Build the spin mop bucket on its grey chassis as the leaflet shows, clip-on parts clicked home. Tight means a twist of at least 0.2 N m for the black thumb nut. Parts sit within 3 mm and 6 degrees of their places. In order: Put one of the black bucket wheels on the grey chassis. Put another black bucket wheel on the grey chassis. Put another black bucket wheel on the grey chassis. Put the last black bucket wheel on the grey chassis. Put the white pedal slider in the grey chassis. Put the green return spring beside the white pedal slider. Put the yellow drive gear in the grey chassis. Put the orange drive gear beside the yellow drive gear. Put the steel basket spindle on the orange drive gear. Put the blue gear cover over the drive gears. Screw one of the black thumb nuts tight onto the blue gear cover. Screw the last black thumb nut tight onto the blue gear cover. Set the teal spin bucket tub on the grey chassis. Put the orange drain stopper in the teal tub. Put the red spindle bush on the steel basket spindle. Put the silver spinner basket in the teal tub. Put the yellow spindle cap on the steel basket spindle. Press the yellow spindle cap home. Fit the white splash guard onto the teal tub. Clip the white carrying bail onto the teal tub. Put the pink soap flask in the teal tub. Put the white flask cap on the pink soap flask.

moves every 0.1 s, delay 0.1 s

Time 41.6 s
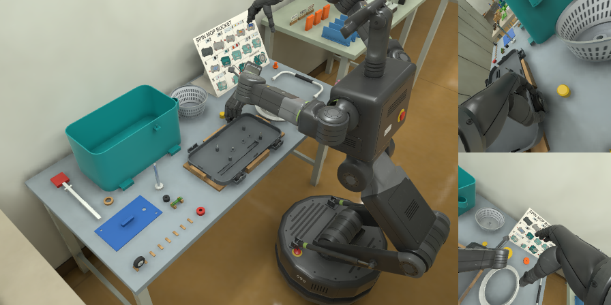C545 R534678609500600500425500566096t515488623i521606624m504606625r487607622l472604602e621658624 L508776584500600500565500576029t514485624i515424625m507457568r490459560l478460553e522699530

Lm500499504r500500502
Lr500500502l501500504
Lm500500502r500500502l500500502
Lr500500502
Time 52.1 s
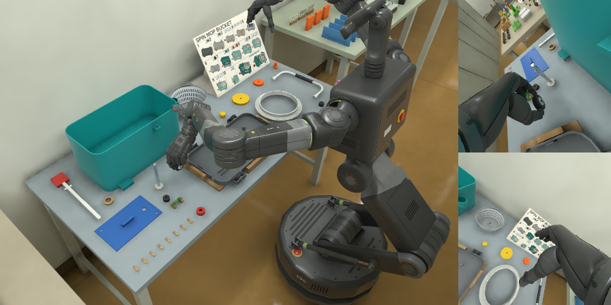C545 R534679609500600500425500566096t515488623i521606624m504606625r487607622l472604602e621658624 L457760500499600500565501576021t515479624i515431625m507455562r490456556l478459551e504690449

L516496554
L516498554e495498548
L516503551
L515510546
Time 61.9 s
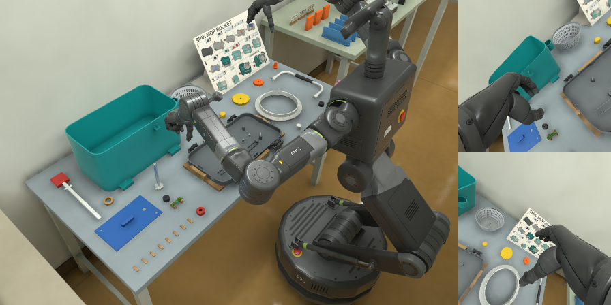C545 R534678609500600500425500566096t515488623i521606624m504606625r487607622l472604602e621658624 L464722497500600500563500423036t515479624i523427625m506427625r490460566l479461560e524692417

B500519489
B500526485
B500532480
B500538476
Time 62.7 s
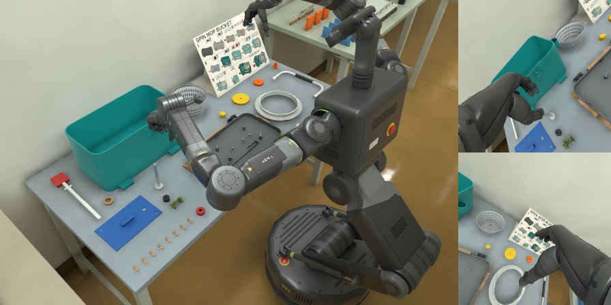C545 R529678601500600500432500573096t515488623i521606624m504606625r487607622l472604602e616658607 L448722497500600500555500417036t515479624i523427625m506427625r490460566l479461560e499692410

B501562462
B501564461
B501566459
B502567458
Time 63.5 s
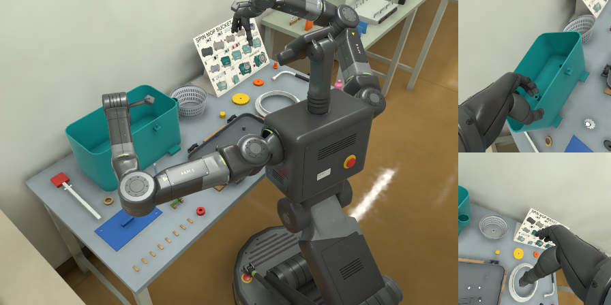C545 R514678585500600500450500587096t515488623i521606624m504606625r487607622l472604602e601658571 L412722502500600500535500406036t515479624i523427625m506427625r490460566l479461560e442692406

B501562462
B501558464
B501554466
B500549469
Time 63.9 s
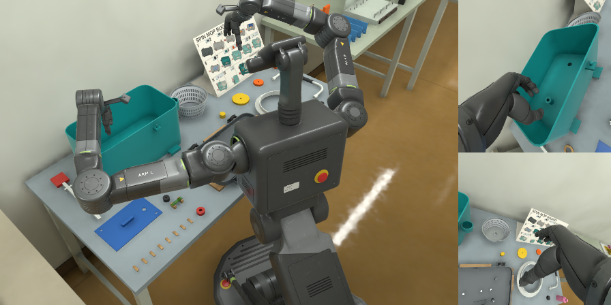C545 R506678578500600500460500592096t515488623i521606624m504606625r487607622l472604602e591658555 L395722507500600500524500403036t515479624i523427625m506427625r490460566l479461560e415692409

B500544473
B500538477
B500532480
B500525484
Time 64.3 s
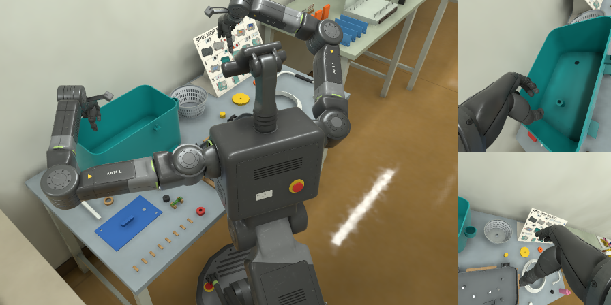C545 R499678574500600500467500594096t515488623i521606624m504606625r487607622l472604602e582658544 L383722512500600500516500401036t515479624i523427625m506427625r490460566l479461560e395692412

B500519488
B500511493
B500505497
hold
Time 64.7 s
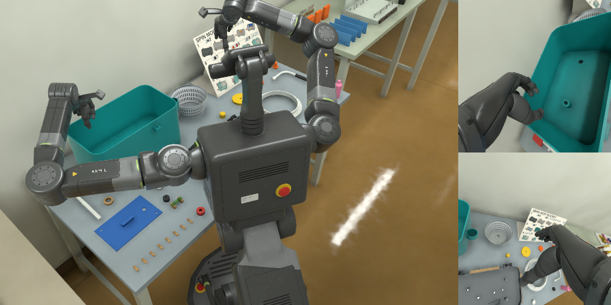C545 R496678573500600500471500596096t515488623i521606624m504606625r487607622l472604602e579658539 L378722514500600500513500401036t515479624i523427625m506427625r490460566l479461560e386692415

hold
hold
hold
L500499499
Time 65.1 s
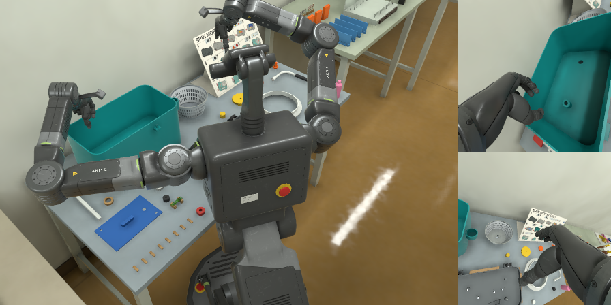C545 R497678573500600500471500596096t515488623i521606624m504606625r487607622l472604602e578658539 L379722514500600500513500401036t515479624i523427625m506427625r490460566l479461560e386692415

hold
hold
hold
L494498487500504500500
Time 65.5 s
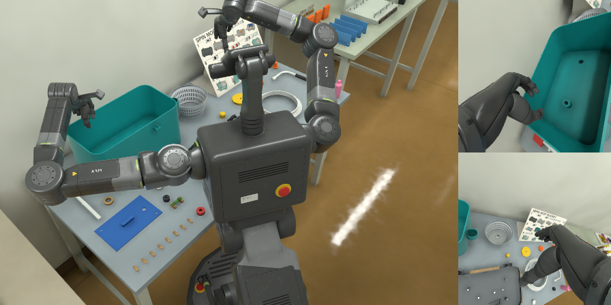C545 R496678573500600500471500596096t515488623i521606624m504606625r487607622l472604602e578658539 L378722514500600500513500401036t515479624i523427625m506427625r490460566l479461560e386692415

L484499474500508500500
L475502461500513500500
L472505456500516500500
L472512455500518500500
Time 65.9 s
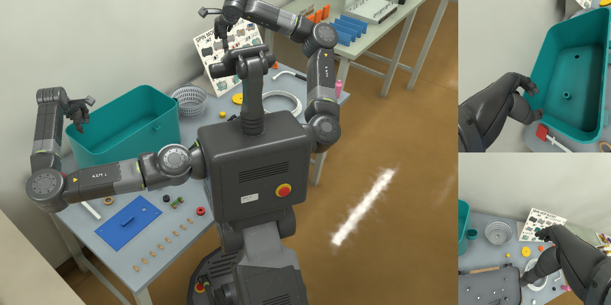C545 R497678573500600500471500596096t515488623i521606624m504606625r487607622l472604602e578658539 L373723506500600500503500400036t515479624i523427625m506427625r490460566l479461560e388695409

L473517457500519500500
L476526462500520500500
L479533468500520500500
L485542475500520501500e502505500
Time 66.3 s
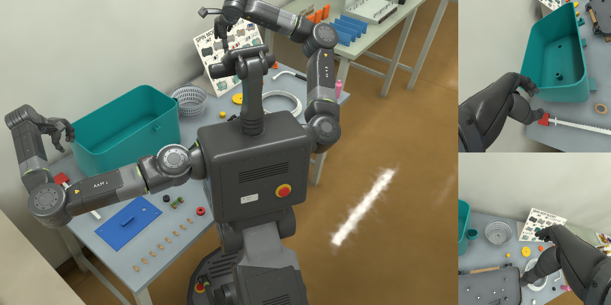C545 R496678573500600500471500596096t515488623i521606624m504606625r487607622l472604602e578658539 L361730488501600500477500403036t515479624i523427625m506427625r490460566l479461560e391698401

L490547483500520501500
L496551491500519501500
L499553496500519500500
L501552499500517500500
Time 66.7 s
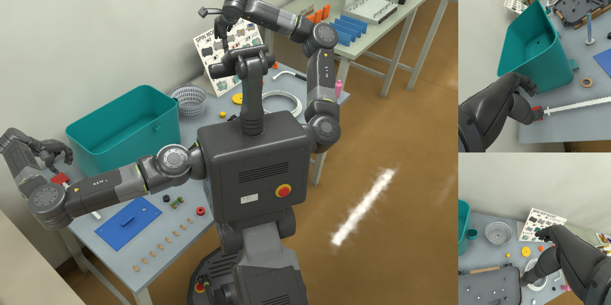C545 R496678572500600500471500596096t515488623i521606624m504606625r487607622l472604602e578658539 L357749481501600500451500413036t515479624i523427625m506427625r490460566l479461560e390699402

L500547500500515501500
L501538499500510501500
L501527499501506501500
L501515499
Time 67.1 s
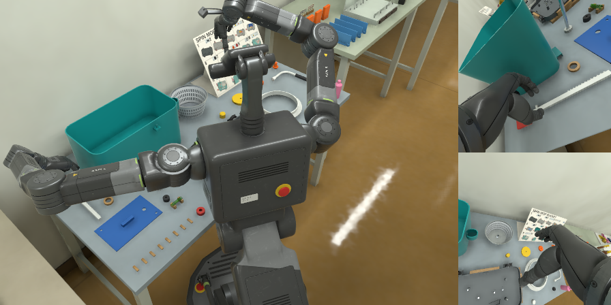C545 R496679573500600500471500596096t515488623i521606624m504606625r487607622l472604602e578658539 L356769481501600499434500425036t515479624i523427625m506427625r490460566l479461560e387696412

hold
hold
hold
hold
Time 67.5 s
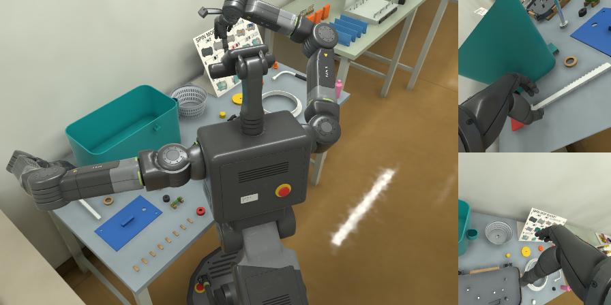C545 R497678573500600500471500596096t515488623i521606624m504606625r487607622l472604602e578658539 L356773480500600500433500426036t515479624i523427625m506427625r490460566l479461560e386696414

hold
L502498500
hold
L502498500
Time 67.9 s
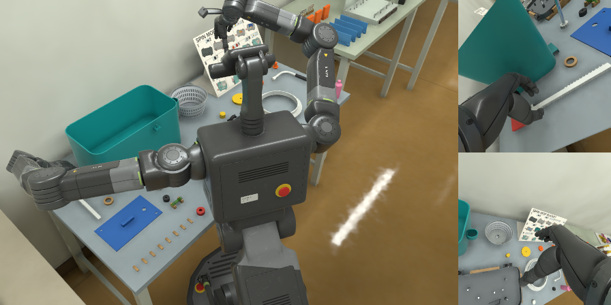C545 R497678573500600500471500596096t515488623i521606624m504606625r487607622l472604602e578658539 L356773481500600500433500426036t515479624i523427625m506427625r490460566l479461560e386696414

hold
hold
hold
hold
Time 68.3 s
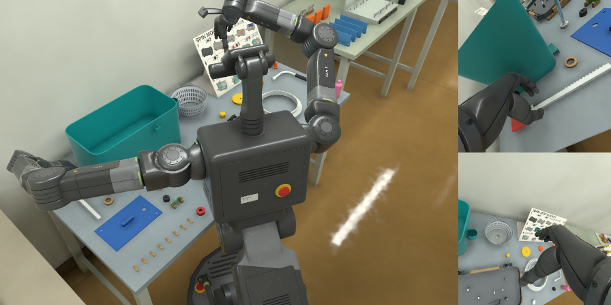C545 R497678573500600500471500596096t515488623i521606624m504606625r487607622l472604602e578658539 L357773481500600500433500426036t515479624i523427625m506427625r490460566l479461560e386696414

hold
hold
hold
hold
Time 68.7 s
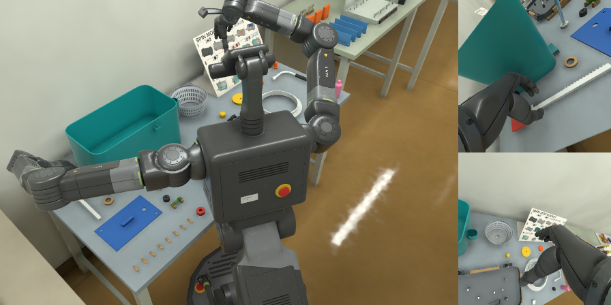C545 R496678573500600500471500596096t515488623i521606624m504606625r487607622l472604602e578658539 L357773481500600500433500426036t515479624i523427625m506427625r490460566l479461560e386696414

L501506499t500497500i500503500m500503500
L501514499500501500500t500495500i500504500m500505500
L501518499i500504500
L501516500t500496500i500504500m500505500
